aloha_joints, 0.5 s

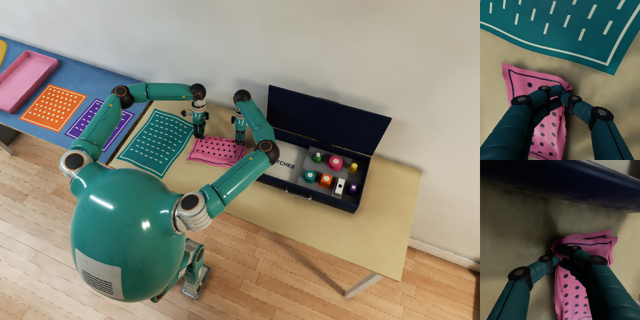R joints 107 56 -79 77 -78 97 35, 544 -204 31, -27 -5 -96, -95 -17 27, 0, tips 0 -8 146, 12 4 147, -12 5 147. L joints 118 32 -88 70 -66 85 70, 511 -15 29, -27 -5 -96, 95 16 -27, 0, tips 0 8 145, 12 -4 145, -12 -4 146. Torso joints 383. Base. Camera -221 -570 1329, 45 22 -87, 38 -93 -4
[2.060, 0.558, -1.540, 1.214, -1.154, 1.481, 1.214, 0.00, 0.000, 0.008, 0.145, 0.012, -0.004, 0.145, -0.012, -0.004, 0.146, 1.869, 0.972, -1.375, 1.343, -1.358, 1.685, 0.605, 0.00, 0.000, -0.008, 0.146, 0.012, 0.004, 0.147, -0.012, 0.005, 0.147, 0.383, 0.000, 0.000, 0.000]

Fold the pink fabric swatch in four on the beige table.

[2.062, 0.559, -1.541, 1.221, -1.161, 1.475, 1.216, 0.25, 0.000, 0.025, 0.145, 0.012, -0.024, 0.147, -0.012, -0.024, 0.146, 1.868, 0.980, -1.374, 1.359, -1.368, 1.672, 0.617, 0.26, 0.000, -0.024, 0.145, 0.012, 0.024, 0.146, -0.012, 0.023, 0.147, 0.384, 0.000, 0.000, 0.000]
